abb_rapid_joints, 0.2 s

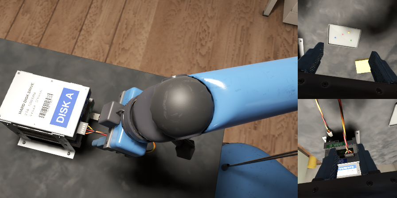R joints -30 8 94 -15 -76 31, 540 -16 129, 50 -1 -87, 1 100 0, 42. L joints -3 21 86 0 -107 3, 557 194 161, 0 0 -100, 0 100 0, 94. Torso joints 807. Camera 455 127 665, 4 -38 -92, -97 -22 5
T_ROB_R: MoveAbsJ [-30.0,7.6,93.8,-15.3,-75.9,31.1], vmax, fine, tool0;
T_ROB_R: g_MoveTo 41.7;
T_ROB_L: MoveAbsJ [-2.6,20.8,86.5,0.0,-107.4,2.6], vmax, fine, tool0;
T_ROB_L: g_MoveTo 94.0;
Set_torso [807.2];

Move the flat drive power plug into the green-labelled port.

T_ROB_R: MoveAbsJ [-29.5,8.2,91.7,-15.2,-74.3,31.1], vmax, fine, tool0;
T_ROB_L: MoveAbsJ [-2.6,20.9,86.4,0.0,-107.3,2.6], vmax, fine, tool0;
